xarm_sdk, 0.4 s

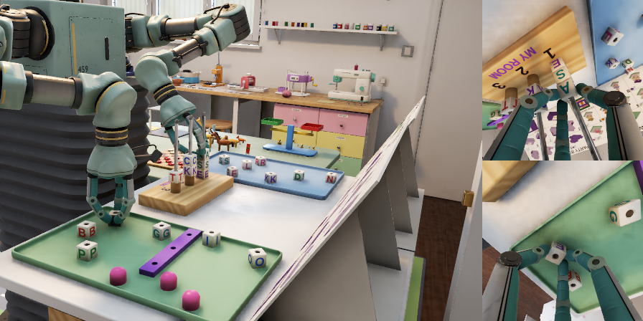R 408 -304 33, 0 0 -100, 43 -90 0, 20, tips 0 -31 148, 10 6 148, -10 6 148. L 437 -12 107, 61 1 -80, 0 100 2, 20, tips 0 32 148, 10 -6 147, -9 -6 148. Base. Camera 959 -946 395, -38 88 -28, 91 41 5
right.set_servo_cartesian([407.8, -304.1, 32.6, 179.8, 0.1, 25.2])
right.set_gripper_position(122)
right.move_thumb(0.0, -31.2, 147.5)
right.move_index(9.8, 6.4, 147.8)
right.move_middle(-9.7, 6.5, 147.7)
left.set_servo_cartesian([437.3, -12.4, 107.0, 178.9, 37.3, 179.2])
left.set_gripper_position(122)
left.move_thumb(0.0, 31.7, 148.2)
left.move_index(9.9, -5.7, 147.4)
left.move_middle(-9.4, -6.3, 147.6)
base.move(0.0, 0.0, 0.0)

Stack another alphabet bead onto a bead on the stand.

right.set_servo_cartesian([407.9, -304.1, 32.3, 179.8, 0.1, 25.2])
right.set_gripper_position(32)
right.move_thumb(0.0, -22.5, 144.8)
right.move_index(7.6, 1.8, 145.9)
right.move_middle(-6.7, 0.9, 145.2)
left.set_servo_cartesian([437.3, -12.7, 107.0, 178.9, 37.3, 179.2])
left.set_gripper_position(181)
left.move_thumb(0.0, 39.0, 147.0)
left.move_index(14.4, -8.2, 147.2)
left.move_middle(-13.9, -8.9, 147.4)
base.move(0.1, 0.0, 0.0)
